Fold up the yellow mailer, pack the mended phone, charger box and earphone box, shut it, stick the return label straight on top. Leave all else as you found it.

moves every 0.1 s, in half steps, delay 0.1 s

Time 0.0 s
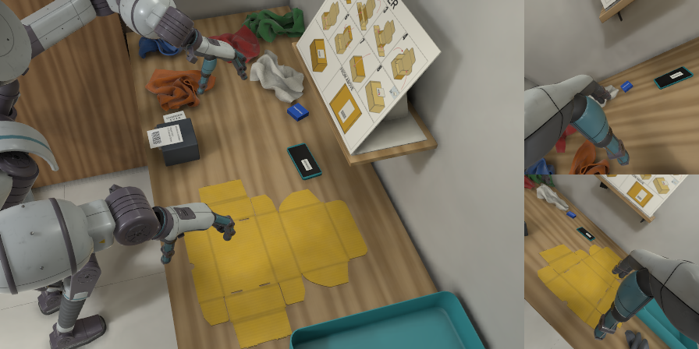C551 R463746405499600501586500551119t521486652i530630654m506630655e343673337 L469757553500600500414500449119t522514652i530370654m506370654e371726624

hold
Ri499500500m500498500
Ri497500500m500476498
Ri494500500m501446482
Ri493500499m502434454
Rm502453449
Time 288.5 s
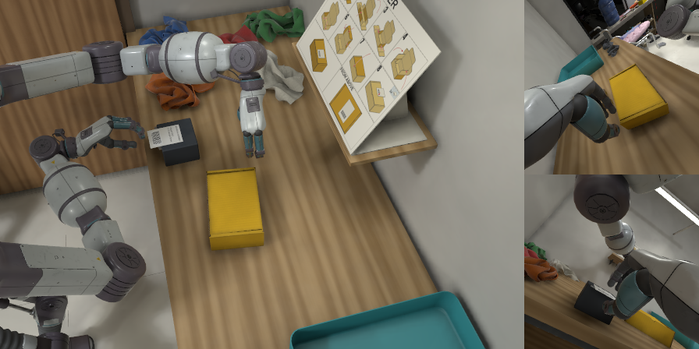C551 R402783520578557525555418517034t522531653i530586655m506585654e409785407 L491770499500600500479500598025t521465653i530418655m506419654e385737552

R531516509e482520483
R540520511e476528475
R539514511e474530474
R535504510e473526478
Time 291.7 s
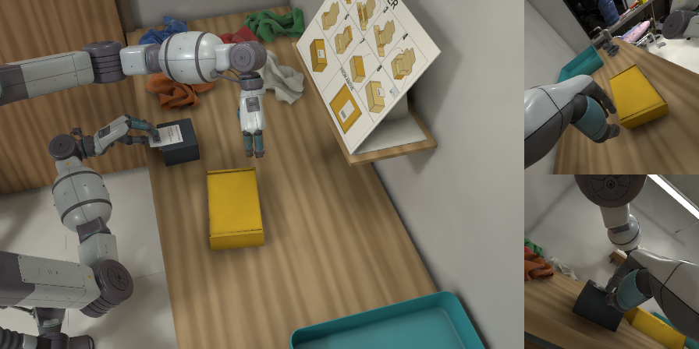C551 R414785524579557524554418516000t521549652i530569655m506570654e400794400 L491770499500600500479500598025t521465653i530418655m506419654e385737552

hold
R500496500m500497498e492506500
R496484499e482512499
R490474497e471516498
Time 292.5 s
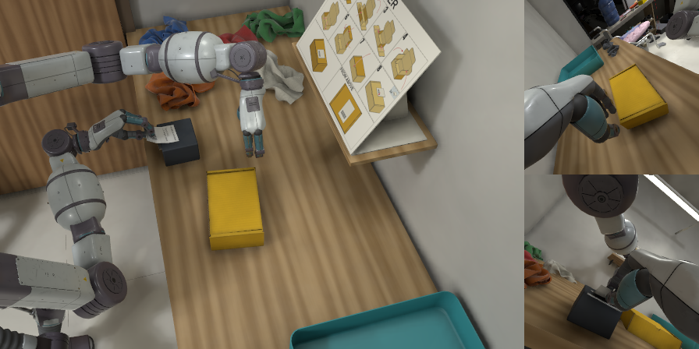C551 R411777523578557524555418516000t521550652i530565654m506568653e396796400 L491769499500600500479500598025t521465653i530418655m506419654e385737552

R561470430500506500500t501509497i500494498e539496442
R574482413500508500500e542498423
R573482410500508500500e542494418
R572486412500508500500e540494418
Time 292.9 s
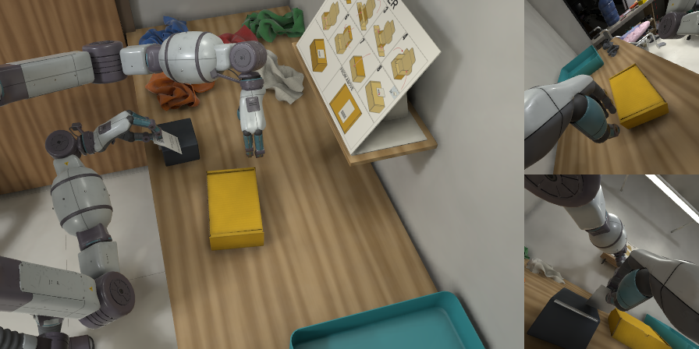C551 R422770510579558521556418514000t521550652i530565654m506568653e404795390 L492769499500600500479500598025t521465653i530418655m506419654e385737552

R574484415501508498500e538490417
R576486415499508498500e534488416 L500502500
R578486416498508499500e532484415
R581486419500508500500e531480417
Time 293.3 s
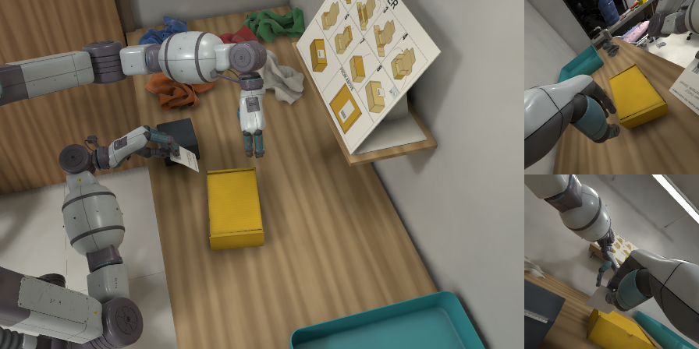C551 R438767491580557517556418512000t521550652i530565654m506568653e412793373 L491770499500600500479500598025t521465653i530418655m506419654e385737552

R584488424e531476419
R590490430501506498500e530474423
R593492435500506500500e526472428
R596492440500506500500e525468434
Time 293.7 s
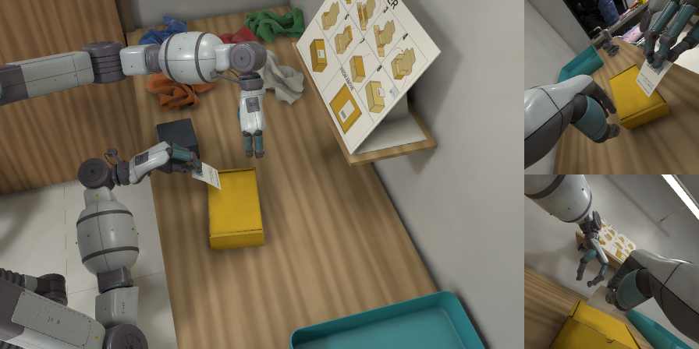C551 R455764475581557514557418509000t521550652i530565654m506568653e418788355 L491770499500600500479500598025t521465653i530418655m506419654e385737552

R593494443500506500500e522468438
R576512459e511480453
R552528477e502492469
R525524492e498498485
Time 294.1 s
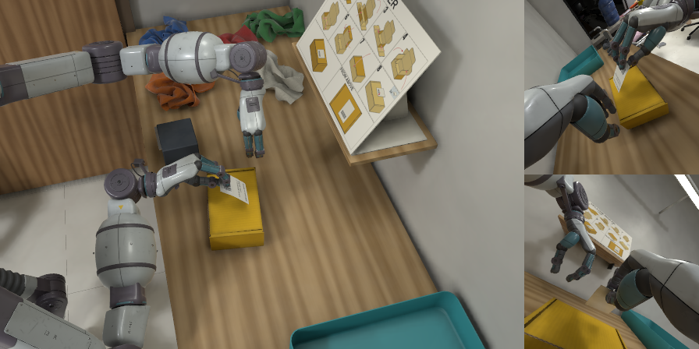C551 R474764464581558511557418507000t521550652i530565654m506568653e422782343 L491770499500600500479500598025t521465653i530418655m506419654e385737552

hold
R499500502
hold
R500502500 L500500494
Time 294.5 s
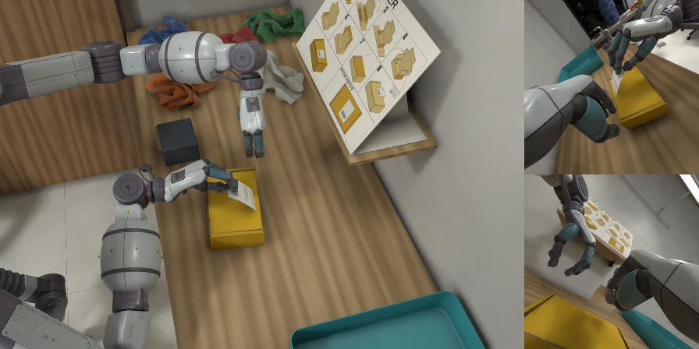C551 R477767463581558511557418507000t521550652i530565654m506568653e422782341 L491770499500600500479500598025t521465653i530418655m506419654e385737552

R500514500 L498504468500502500500
R500526500 L496508439500504500500
R496530499 L493512421500506500500
R490526497 L494510419500506500500
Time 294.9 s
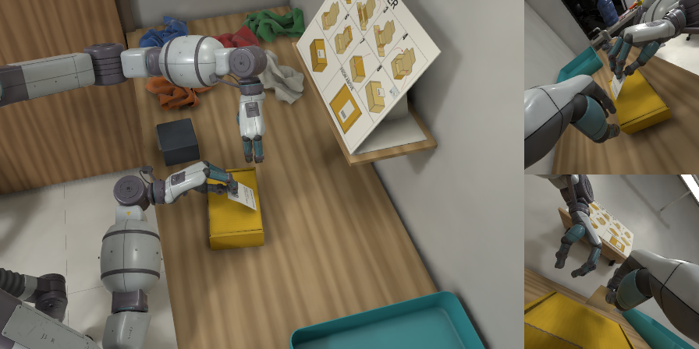C551 R477770463581558511557418507000t521550652i530565654m506568653e421783340 L491771493500600500480500598025t521465653i530418655m506419654e386739551

R484526498e491506495 L493512421500506500500
R482526499e491506495 L492510423500506500500
R482526499e489508495 L492510423500506500500
R484526498 L494516426
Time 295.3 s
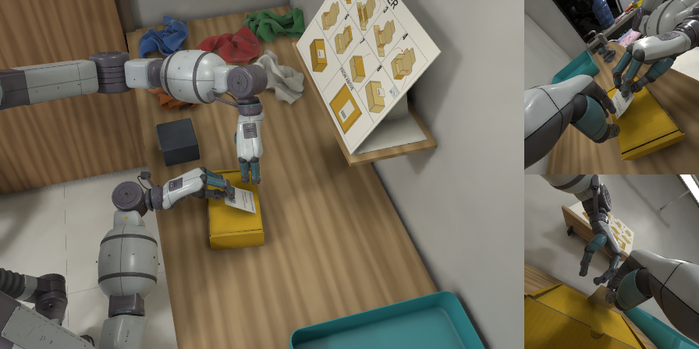C551 R475775463581557511557418507000t521550652i530565654m506568653e419784339 L489773476500600500485500599025t521465653i530418655m506419654e390742545

R490516497 L491538442500502500500e507518481
Rt502508498m500497499 L490558462e494524490
L492556483
L497540495
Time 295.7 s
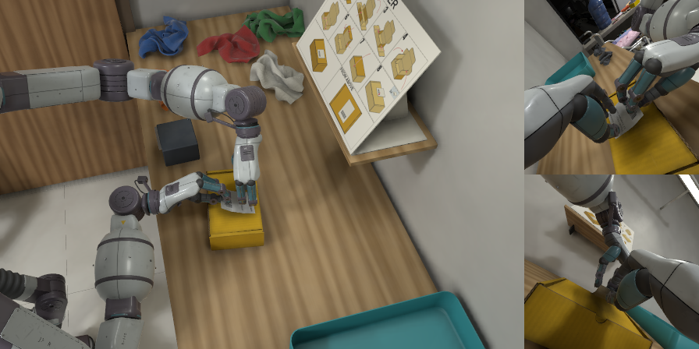C551 R472779462581557511557418507000t521550652i530565654m506568654e417786339 L488780464500600501487499599025t521465653i530418655m506419654e392745541

Rt502509497i499493497m500496498 L500520500
hold
hold
hold
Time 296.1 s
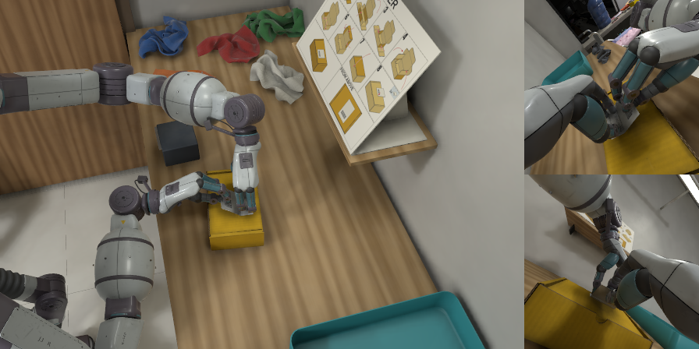C551 R472779462581557511557418507000t521549653i529565654m506567653e417786339 L487784463500600500487500599026t521465653i530419655m506419654e391747541

R502498501t501505499i500496499m500499500
R504496501t500499500i501500500m500500501 L500512500
R504494501i500501500m500501500 L500514500t500501500
R504494501t500499500 L500516500
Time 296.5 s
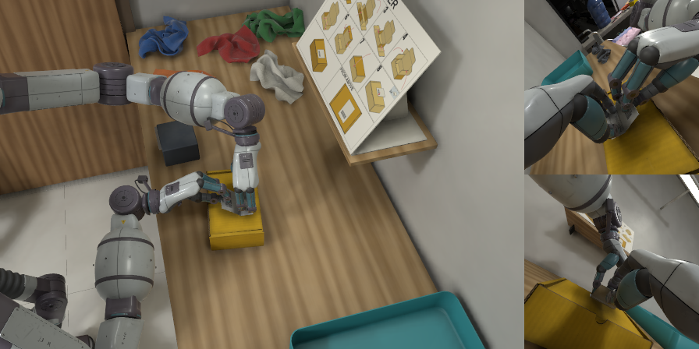C551 R473778462581557511557418507000t521549653i530566655m506567654e417786339 L487784463500600501487499599026t521465653i530419655m506419654e391747540

R506494502i500501500m500502500
Rt500499500i500502500m500502500 L501518502t501500500
R504498501t500495500i500506500m500505500
Rt500491499i500510500m500508500 Lm500499500
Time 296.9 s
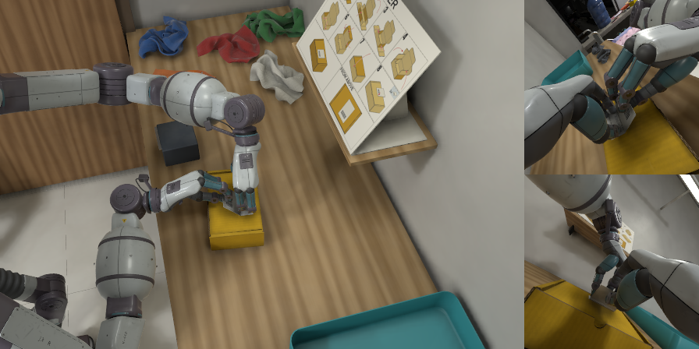C551 R473777462581557511557418507001t521547653i530567654m506569654e417785339 L487784463500600501487499599026t521466653i530419655m506419654e391747540

Rt500491499m500507501
Rt501492499 Lm500499501
Rt501495500 Li500499500
hold
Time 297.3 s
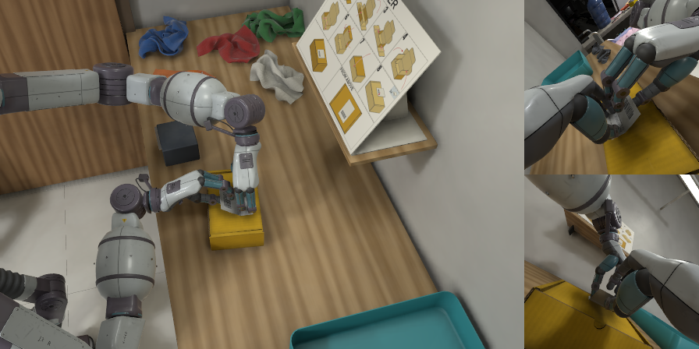C551 R474777462581557511557418507020t521536652i530577654m506577654e417785339 L487784463500600500487500599026t521466653i530419655m506419654e391748540

Rt501500501
R504502501t501502501 Lt501499501
hold
Rt501503500
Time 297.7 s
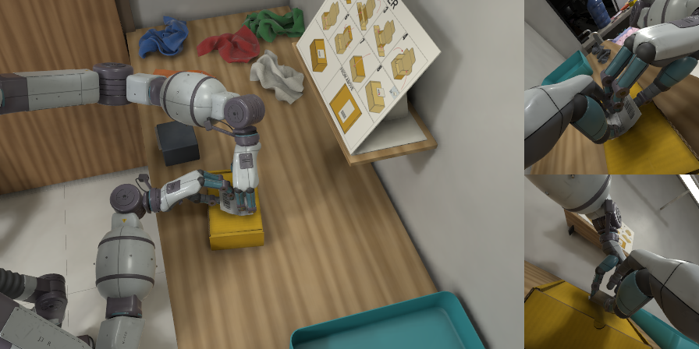C551 R474777462581557511557418507022t521535653i530577654m506577654e417785339 L487784463500600501487499599026t521466653i530419654m506419654e391748540

Rt501503500
hold
R502500501t500502500
R498500501
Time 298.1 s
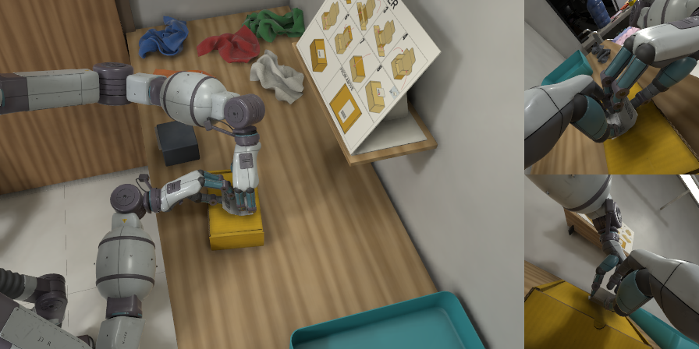C551 R474777462581557511557418507019t522538653i530577654m506577654e418785339 L487784463500600501487499599026t521465654i530418654m506419655e391747540

R494498500
R492498500
R490496499
R487494501t500503499
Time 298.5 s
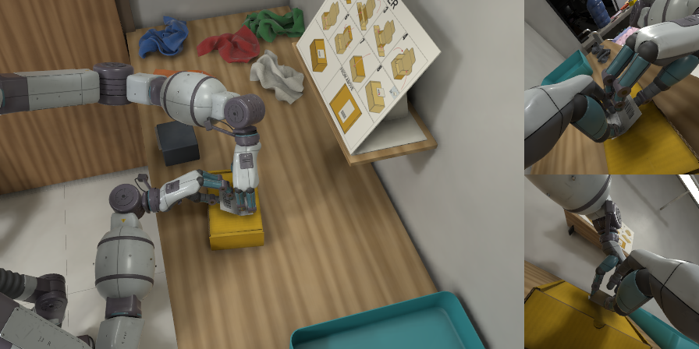C551 R473777462581557511557418507020t522537654i530577654m506577654e417786339 L487784463500600501487499599026t522465654i530418654m506419655e391747540

R485492500 Lt499500499
R485492500t499504499
R486494498t499504499e502498499
R485492500
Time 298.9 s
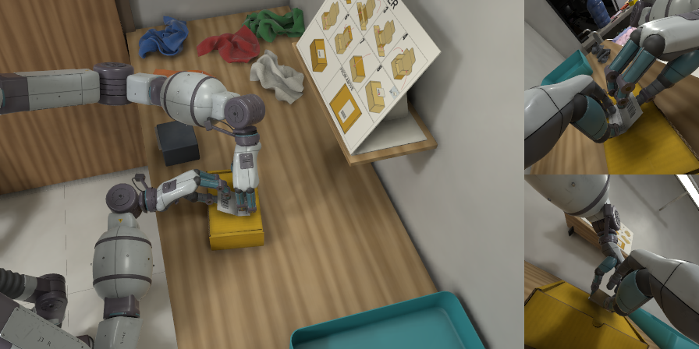C551 R471776462581557511557418507020t522536654i530577654m506577654e416786339 L487784463500600501487499599025t523464653i530419654m506419654e391747540

R504500501t499505498 L502502501500500500500t498503501
Rt499505498 Lt498500500i500502499m500501499
Lt500495499i500504499m500502499
Lt500493499i500504499
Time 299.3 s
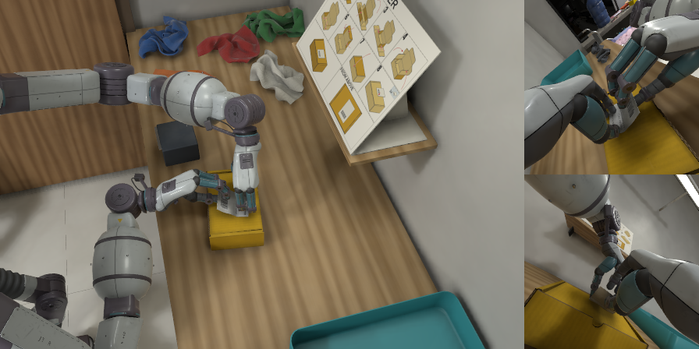C551 R471776462581557511557418507015t521541652i530577654m506577654e417786339 L487784463500600501487499599026t522466653i530419654m506419655e392747540

Rt499500500
Rt499499500 Lm500501500
Rt500498501 Lt500506501i500496501m500498500
Rt500498501 Lt499508502m500498501
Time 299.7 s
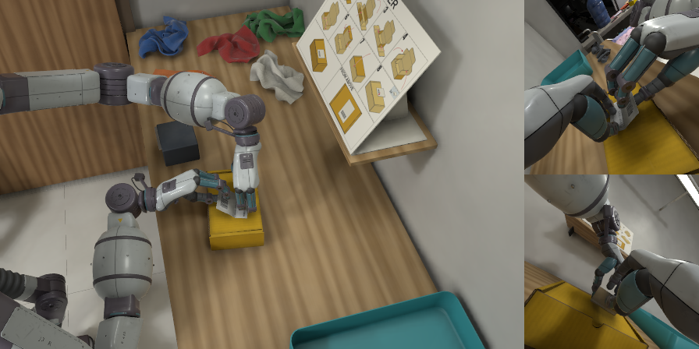C551 R471776462581557511557418507015t521541652i530577654m506577654e417786339 L487784463500600501487499599017t522459652i530423653m506421654e391747540

Rt500498501 Lt499508502
Lt500506501
Rt500498500 Lt500502500
hold
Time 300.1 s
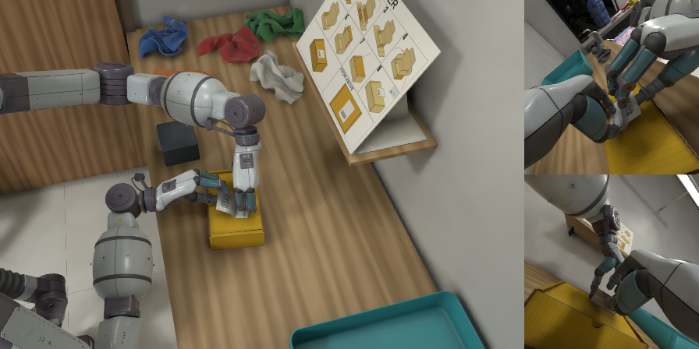C551 R471776462581557511557418507017t521539653i530577654m506577654e417786339 L487784463500600501487499599027t521467654i530419654m506419655e391747540

R502500499
R504502493 Lt500499500
R503502488
R504502487 Lt500499500
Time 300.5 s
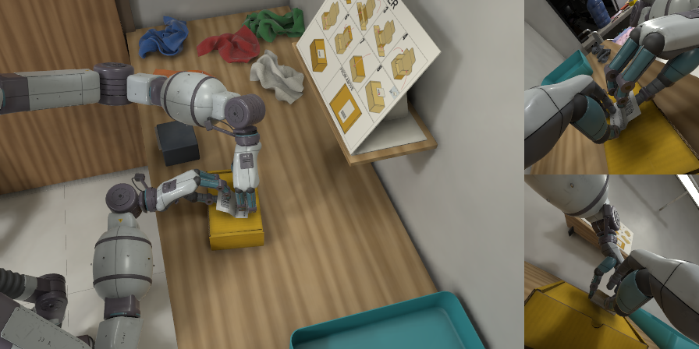C551 R471776462581557511557418507018t522538653i530577654m506577654e417786338 L487784463500600501487499599028t521467654i530419654m506419655e391747540

R503502490 Lt500499500
Rt499500501
hold
Rt498500500
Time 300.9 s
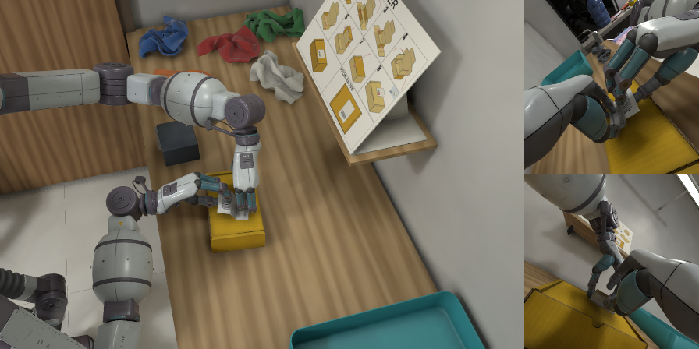C551 R472776460581558511557418507018t522538653i530577654m506577654e417785337 L487784463500600501487499599027t521466653i530418654m506419655e391747540

Rt498500500
Li500501501
hold
L498494508500498500500
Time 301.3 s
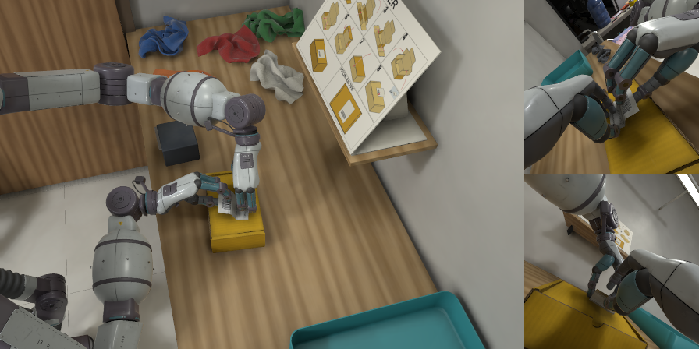C551 R472776460581558511557418507018t522538654i530577654m506577654e417785337 L487784463500600501487499599027t521466653i530418655m506419655e391747540

Rt500501499 L495484517498496499500
L490482537498496499500
Rt501500500 L484490556i500500499
L482502564
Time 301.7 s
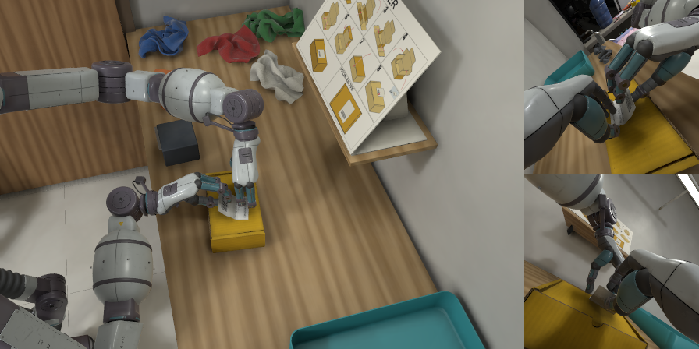C551 R472776460581558511557418507018t521539653i530577654m506577654e417785336 L487782467500600500485500599026t521465653i530419655m506419655e389747543

R500500500 L485510560
L491518541
L495524517
L499520502
